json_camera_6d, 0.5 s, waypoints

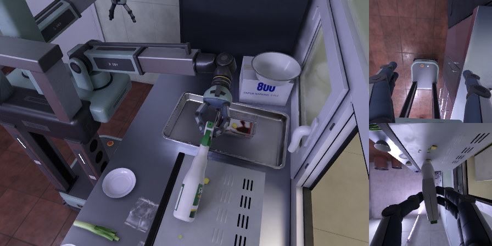R 75 23 739, -26 90 -35, 96 20 -20, 18, tips 0 -19 145, 12 15 146, -12 17 146. L -371 -625 1478, 2 67 75, 96 20 -20, 126, tips 0 75 145, 12 -74 147, -12 -74 147. Camera 1776, -2 -67 -74
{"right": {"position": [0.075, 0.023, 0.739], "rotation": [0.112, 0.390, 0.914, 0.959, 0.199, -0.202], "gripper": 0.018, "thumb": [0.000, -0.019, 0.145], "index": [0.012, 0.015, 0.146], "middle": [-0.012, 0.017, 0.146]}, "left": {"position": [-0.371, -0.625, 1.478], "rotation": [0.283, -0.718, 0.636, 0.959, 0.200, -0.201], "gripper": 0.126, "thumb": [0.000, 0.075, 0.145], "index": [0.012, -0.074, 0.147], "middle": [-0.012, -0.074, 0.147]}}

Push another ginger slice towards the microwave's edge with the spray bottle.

{"right": {"position": [0.086, 0.015, 0.745], "rotation": [0.116, 0.384, 0.916, 0.959, 0.196, -0.203], "gripper": 0.004, "thumb": [0.000, 0.003, 0.135], "index": [0.012, -0.006, 0.135], "middle": [-0.012, 0.002, 0.141]}, "left": {"position": [-0.371, -0.625, 1.478], "rotation": [0.282, -0.718, 0.637, 0.959, 0.199, -0.201], "gripper": 0.126, "thumb": [0.000, 0.075, 0.145], "index": [0.012, -0.074, 0.147], "middle": [-0.012, -0.074, 0.147]}}
